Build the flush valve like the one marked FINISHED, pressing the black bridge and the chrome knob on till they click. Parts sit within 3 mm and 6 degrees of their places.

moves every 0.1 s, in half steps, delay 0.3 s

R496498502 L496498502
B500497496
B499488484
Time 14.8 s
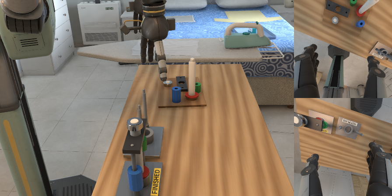C529 R502586455500600500478500598126t500425645i523574647m500574647r477574647e435498425 L493590551499600500522501402126t500576645i523426647m500426647r477426647e446497607

B498475469
B496463455
B495455444
B494449436
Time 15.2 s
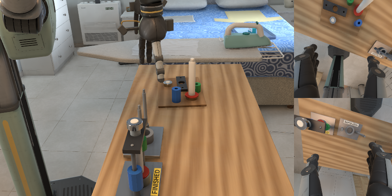C529 R499586450500600499481501598126t500425645i523574647m500574647r477574647e433498421 L494590546499600500519500402126t500576645i523426647m500426647r477426647e447497604

R496498496 L496498496 B494446433
B494448434
B494451437
B495459446
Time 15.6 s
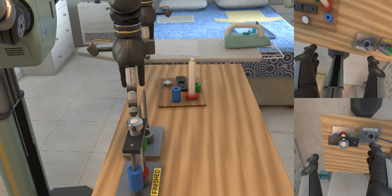C529 R483587406499600500499500600126t500425645i523574647m500574647r477574647e415498394 L495590502499600501501501400126t500576645i523426647m500426647r477426647e458497572

B496467457
B498477471
B499489487
hold
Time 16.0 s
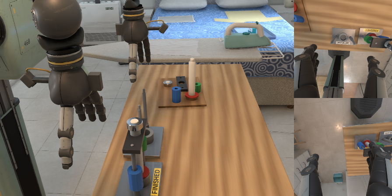C529 R459586368500600500516500599126t500425645i523574647m500574647r477574647e388498368 L487590460499600501484501401126t500576645i523426647m500426647r477426647e464497535

hold
hold
hold
hold
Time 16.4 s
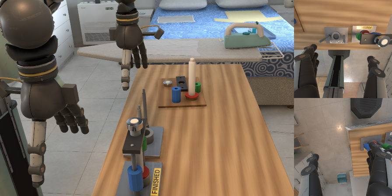C529 R453586362500600500520500598126t500425645i523574647m500574647r477574647e380498361 L485590453499600501480501402126t500576645i523426647m500426647r477426647e464497524

hold
hold
hold
hold
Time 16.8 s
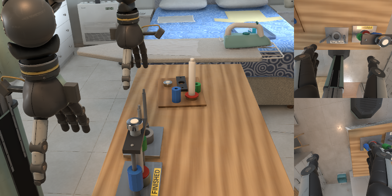C529 R453586362499600500520500598126t500425645i523574647m500574647r477574647e380498361 L485590452499600501480501402126t500576645i523426647m500426647r477426647e464497524

L498478504t500499500i500501500m500501500r500501500
L498458504t500495500i500505500m500505500r500505500
L506464520500494500500t500492500i500508500m500508500r500508500
L518484543500488500500t500490500i500510500m500510500r500510500
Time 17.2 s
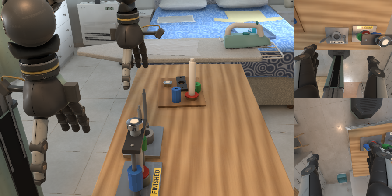C529 R453586362499600500520500598126t500425645i523574647m500574647r477574647e380498361 L485590453499600501480501402126t500576645i523426647m500426647r477426647e464497524

L530512568500478500500t500490500i500510500m500510500r500510500
L539538585500470500500t500491500i500511500m500511500r500511500
L544552591500466500500t500492500i500511500m500511500r500511500
L542554589500464498500t500494500i500511500m500511500r500511500
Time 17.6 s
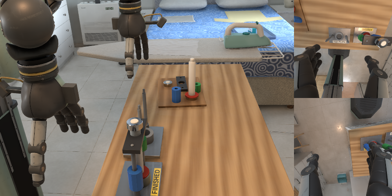C529 R453586361500600500520500598126t500425645i523574647m500574647r477574647e380498361 L488584458499600501486501401114t500567645i523436647m500436647r477436647e463494528

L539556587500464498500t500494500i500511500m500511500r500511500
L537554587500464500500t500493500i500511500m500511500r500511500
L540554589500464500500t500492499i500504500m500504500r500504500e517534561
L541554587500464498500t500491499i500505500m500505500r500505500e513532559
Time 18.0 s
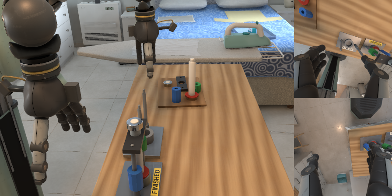C529 R454586362499600500520500598126t500425645i523574647m500574647r477574647e380498361 L497596478500600501512501401092t500558646i523448647m500448647r477448647e470500543

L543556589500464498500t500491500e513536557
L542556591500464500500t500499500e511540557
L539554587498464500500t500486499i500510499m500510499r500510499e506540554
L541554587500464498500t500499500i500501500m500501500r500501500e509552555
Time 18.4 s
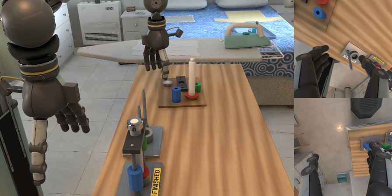C529 R453586362500600500520500598126t500425645i523574647m500574647r477574647e380498361 L506608496500600500539500408077t500550645i523456647m500456647r477456647e474507557

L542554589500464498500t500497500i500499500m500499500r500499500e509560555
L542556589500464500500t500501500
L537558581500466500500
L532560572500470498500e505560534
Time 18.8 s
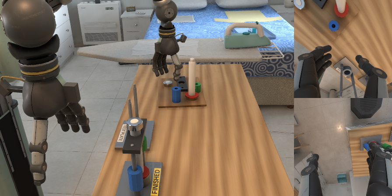C529 R453586362500600500520500598126t500425645i523574647m500574647r477574647e380498361 L515621515500600500562500422064t500543645i523461647m500461647r477461647e476516570

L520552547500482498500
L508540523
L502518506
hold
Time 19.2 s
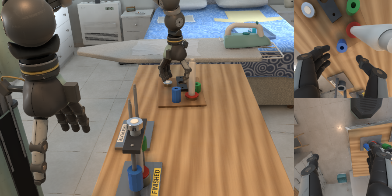C529 R453586362499600500520500598126t500425645i523574647m500574647r477574647e380498361 L523634532500600500579500439068t500544645i523458647m500458647r477458647e476528580

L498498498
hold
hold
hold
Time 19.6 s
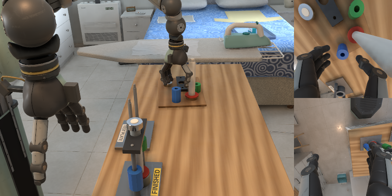C529 R453586362499600500520500598126t500425645i523574647m500574647r477574647e380498361 L523638533500600500579500439068t500544645i523458647m500458647r477458647e477532582

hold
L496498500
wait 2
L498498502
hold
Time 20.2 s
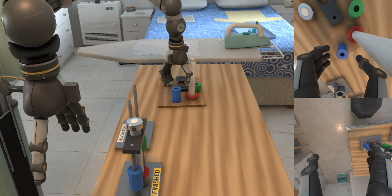C529 R453586362499600500520500598126t500425645i523574647m500574647r477574647e380498361 L523638533500600500579500439068t500544645i523458647m500458647r477458647e477532582

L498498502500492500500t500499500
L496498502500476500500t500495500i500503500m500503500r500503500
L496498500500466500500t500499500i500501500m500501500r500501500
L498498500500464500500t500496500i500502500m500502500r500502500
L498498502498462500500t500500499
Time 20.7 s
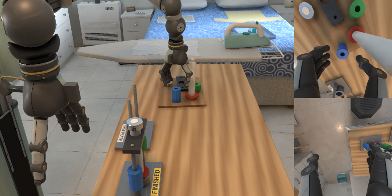C529 R453586362499600500520500598126t500425645i523574647m500574647r477574647e380498361 L523637533500600500582500443068t500544645i523458647m500458647r477458647e477532582

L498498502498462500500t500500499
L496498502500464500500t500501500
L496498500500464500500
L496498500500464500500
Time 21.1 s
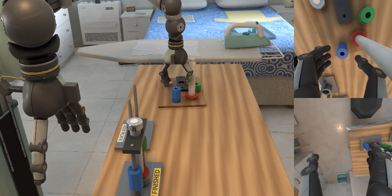C529 R453586362499600500520500598126t500425645i523574647m500574647r477574647e380498361 L523637533500600499596500471063t500541645i523460647m500460647r477460647e477535583

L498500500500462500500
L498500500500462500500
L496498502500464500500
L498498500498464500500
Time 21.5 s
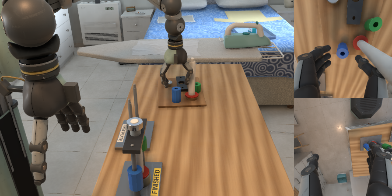C529 R453586362499600500520500598126t500425645i523574647m500574647r477574647e380498361 L523637533500600500600500499064t500542645i523460647m500460647r477460647e477536583

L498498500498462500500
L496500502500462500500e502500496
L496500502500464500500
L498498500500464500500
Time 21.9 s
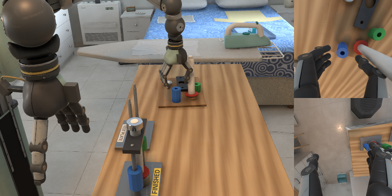C529 R453586362499600500520500598126t500425645i523574647m500574647r477574647e380498361 L523637533500600500597500523064t500542645i523460647m500460647r477460647e477537584

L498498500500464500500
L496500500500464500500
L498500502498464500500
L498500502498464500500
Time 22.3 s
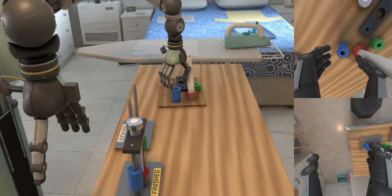C529 R453586362499600500520500598126t500425645i523574647m500574647r477574647e380498361 L523637533500600500587500549064t500542645i523460647m500460647r477460647e477538584

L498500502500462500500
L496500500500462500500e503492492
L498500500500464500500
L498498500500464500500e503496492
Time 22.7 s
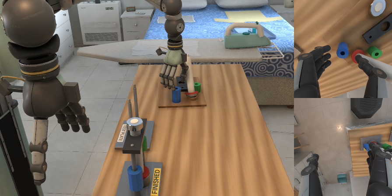C529 R453586362499600500520500598126t500425645i523574647m500574647r477574647e380498361 L522638533500600500570500571064t500542645i523460647m500460647r477460647e477540585

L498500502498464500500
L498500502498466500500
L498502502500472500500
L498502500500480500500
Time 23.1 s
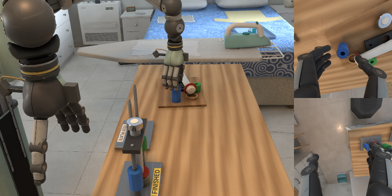C529 R453586362499600500520500598126t500425645i523574647m500574647r477574647e380498361 L522638532500600500547500588064t500542645i523460647m500460647r477460647e477539584

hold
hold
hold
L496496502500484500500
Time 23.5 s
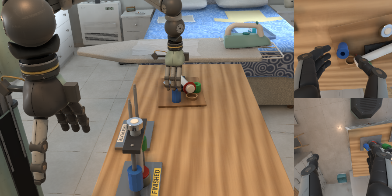C529 R453586362499600500520500598126t500425645i523574647m500574647r477574647e380498361 L522638532500600500530500595064t500542645i523460647m500460647r477460647e477540584

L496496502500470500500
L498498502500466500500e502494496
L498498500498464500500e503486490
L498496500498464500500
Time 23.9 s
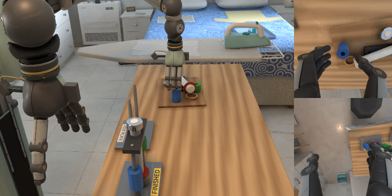C529 R453586362499600500520500598126t500425645i523574647m500574647r477574647e380498361 L522638532500600500522500597064t500542645i523460647m500460647r477460647e477540585

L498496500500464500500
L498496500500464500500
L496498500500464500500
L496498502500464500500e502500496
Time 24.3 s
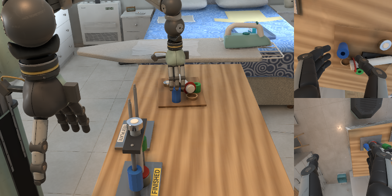C529 R453586362499600500520500598126t500425645i523574647m500574647r477574647e380498361 L522638532500600500492500600064t500542645i523460647m500460647r477460647e477539584

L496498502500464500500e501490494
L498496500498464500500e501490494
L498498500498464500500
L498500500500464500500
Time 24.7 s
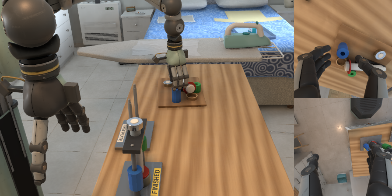C529 R453586362499600500520500598126t500425645i523574647m500574647r477574647e380498361 L522638532500600500468500595064t500542645i523460647m500460647r477460647e477540584

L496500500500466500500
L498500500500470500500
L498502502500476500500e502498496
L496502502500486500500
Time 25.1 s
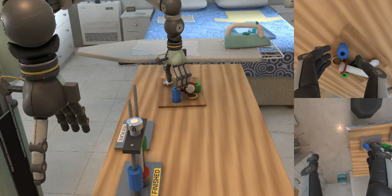C529 R453586362499600500520500598126t500425645i523574647m500574647r477574647e380498361 L522638532500600500444500583064t500542645i523460647m500460647r477460647e477539584

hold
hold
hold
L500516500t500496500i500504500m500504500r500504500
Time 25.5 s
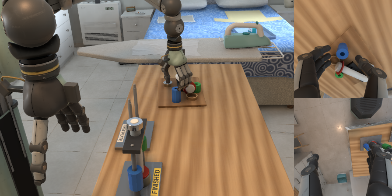C529 R453586362499600500520500598126t500425645i523574647m500574647r477574647e380498361 L522638532500600500432500574064t500542645i523460647m500460647r477460647e477539584

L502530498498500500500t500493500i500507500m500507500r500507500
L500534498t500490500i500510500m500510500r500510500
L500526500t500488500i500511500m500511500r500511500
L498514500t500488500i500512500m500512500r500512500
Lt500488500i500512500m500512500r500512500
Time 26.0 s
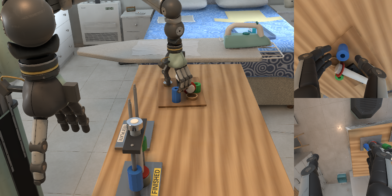C529 R453586362499600500520500598126t500425645i523574647m500574647r477574647e380498361 L522641532500600500432500574059t500540645i523463647m500463647r477463647e477541584

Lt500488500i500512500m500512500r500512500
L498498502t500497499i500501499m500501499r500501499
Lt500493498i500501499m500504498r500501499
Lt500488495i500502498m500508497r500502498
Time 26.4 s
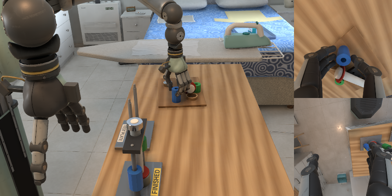C529 R453586362499600500520500598126t500425645i523574647m500574647r477574647e380498361 L522645532500600500432500574034t500528645i523476647m500476647r477476647e478543583

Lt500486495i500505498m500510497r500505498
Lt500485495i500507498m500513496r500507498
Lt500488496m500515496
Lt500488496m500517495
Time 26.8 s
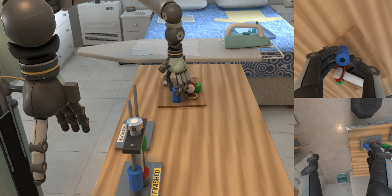C529 R453586362499600500520500598126t500425645i523574647m500574647r477574647e380498361 L522645532500600499432500574031t500524645i523480646m500475647r477480646e478543583

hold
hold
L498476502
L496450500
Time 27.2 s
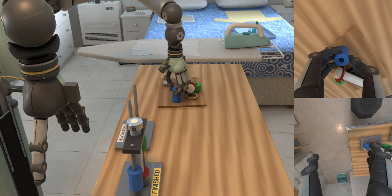C529 R453586362499600500520500598126t500425645i523574647m500574647r477574647e380498361 L522645532500600500432500574030t500521644i523486644m500474647r477483645e478543583

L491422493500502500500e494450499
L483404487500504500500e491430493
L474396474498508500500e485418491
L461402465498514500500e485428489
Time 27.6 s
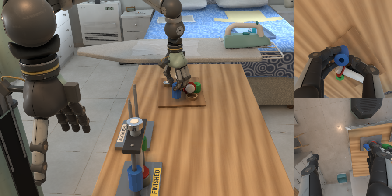C529 R453586362499600500520500598126t500425645i523574647m500574647r477574647e380498361 L522638531500600500432500574030t500521644i523487644m500474647r477483645e477541584

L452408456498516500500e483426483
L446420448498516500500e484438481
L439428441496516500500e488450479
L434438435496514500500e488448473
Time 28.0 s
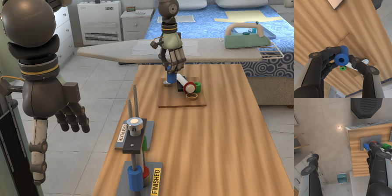C529 R453586362499600500520500598126t500425645i523574647m500574647r477574647e380498361 L516617525501600498438502579030t500521644i523487644m500474647r477483645e474525583

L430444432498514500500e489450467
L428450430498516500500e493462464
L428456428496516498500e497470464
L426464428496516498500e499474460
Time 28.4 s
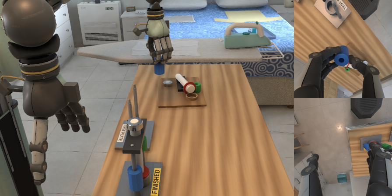C529 R453586362499600500520500598126t500425645i523574647m500574647r477574647e380498361 L501600509501600496449504586030t500521644i523487644m500474647r477483645e469509577

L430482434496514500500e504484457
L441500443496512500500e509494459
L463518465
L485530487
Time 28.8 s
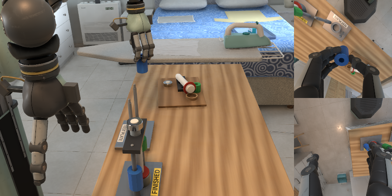C529 R453586362499600500520500598126t500425645i523574647m500574647r477574647e380498361 L486593493501600494459506591030t500521644i523487644m500474647r477483645e469503569

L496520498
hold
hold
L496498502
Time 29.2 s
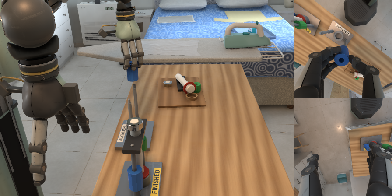C529 R453586362499600500520500598126t500425645i523574647m500574647r477574647e380498361 L481598488501600493462507592030t500521644i523487644m500474647r477483645e471504565

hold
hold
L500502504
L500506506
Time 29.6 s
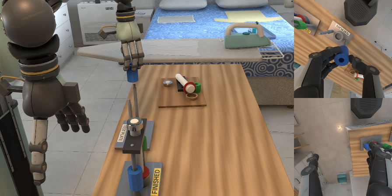C529 R453586362499600500520500598126t500425645i523574647m500574647r477574647e380498361 L481598488501600492462507592030t500521644i523487644m500474647r477483645e471505565

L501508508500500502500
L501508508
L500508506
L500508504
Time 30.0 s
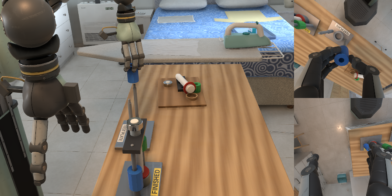C529 R453586362499600500520500598126t500425645i523574647m500574647r477574647e380498361 L481599488501600493462507592030t500521644i523487644m500474647r477483645e472505565

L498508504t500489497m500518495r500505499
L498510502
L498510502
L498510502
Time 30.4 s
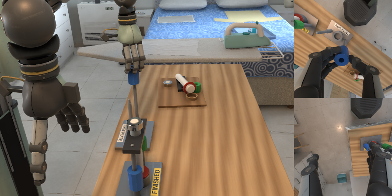C529 R453586362499600500520500598126t500425645i523574647m500574647r477574647e380498361 L482601489500600493462507592030t500522644i523487644m500474647r477483645e472507565

L498510502
L498510502
L498508502
L498508502
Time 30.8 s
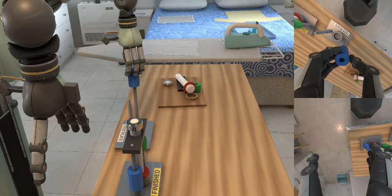C529 R453586362499600500520500598126t500425645i523574647m500574647r477574647e380498361 L482604489500600493462507592030t500523645i523487644m500475647r477484645e473508565

L496510504
L496510504
L498506502
L498502502
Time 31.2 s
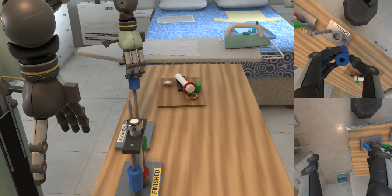C529 R453586362499600500520500598126t500425645i523574647m500574647r477574647e380498361 L482606489500600493462507592030t500523645i523487644m500475647r477484645e474509565

hold
hold
hold
hold
L498500504
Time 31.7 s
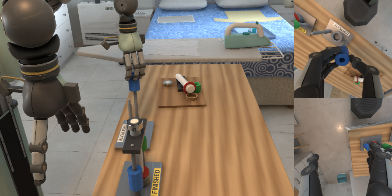C529 R453586362499600500520500598126t500425645i523574647m500574647r477574647e380498361 L481607489500600493462507592030t500523645i523487644m500475647r477484645e474510564

hold
L498498504
hold
hold
L498516504
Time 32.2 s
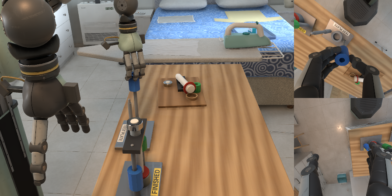C529 R453586362499600500520500598126t500425645i523574647m500574647r477574647e380498361 L481607489500600493462507592030t500523645i523487644m500475647r477484645e474510565

L498538504e511518487
L498556502e517528483
L498568502e521536482
L496574504
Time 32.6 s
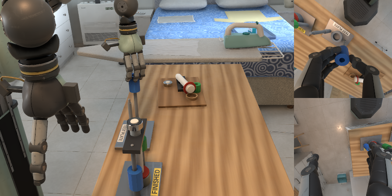C529 R453586362499600500520500598126t500425645i523574647m500574647r477574647e380498361 L482609489500600493462507592030t500523645i523487644m500475647r477484645e475511565

L497574506
L499568506
L499558506
L498542504
